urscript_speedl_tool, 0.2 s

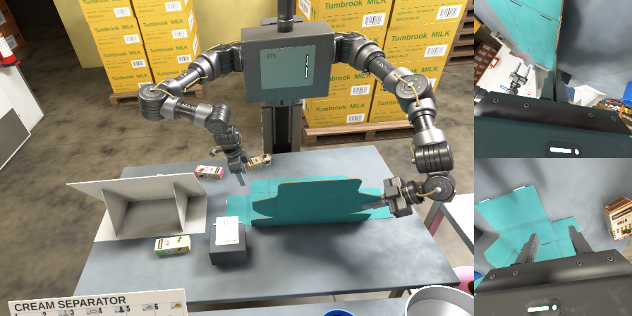R -51 814 875, 21 98 -1, 6 0 100, 60. L 343 759 646, -76 59 26, -11 27 -96, 2. Base. Camera 1685, -6 63 77, 100 9 0

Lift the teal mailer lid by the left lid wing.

speedl(in_tool([0.000, 0.000, 0.000, 0.00, 0.00, 0.00]), a=5) # right
rq_move(116) # right
speedl(in_tool([-0.004, -0.005, -0.008, 0.00, 0.00, 0.00]), a=5) # left
rq_move(255) # left
set_base([0.000, 0.000, 0.00])
